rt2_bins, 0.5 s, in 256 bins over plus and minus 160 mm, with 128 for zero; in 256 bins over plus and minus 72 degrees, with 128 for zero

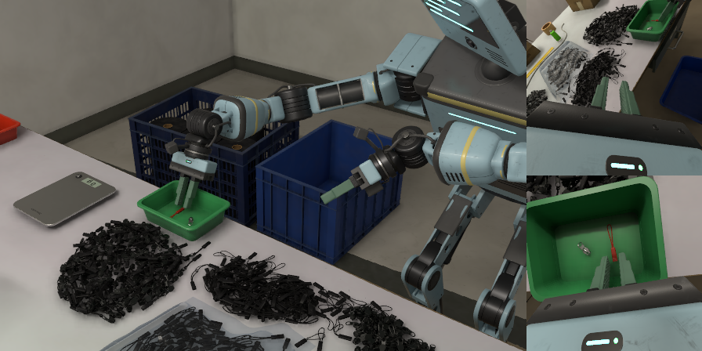R 693 -527 25, 49 7 -87, 16 -99 1, 18. L 597 -142 157, 66 -54 -52, -75 -45 -49, 21. Camera 1502 514 865, -63 -59 -51, -68 73 -1

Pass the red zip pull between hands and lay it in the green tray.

0 117 126 185 128 128 128 214 128 128 128 128 128 128 205
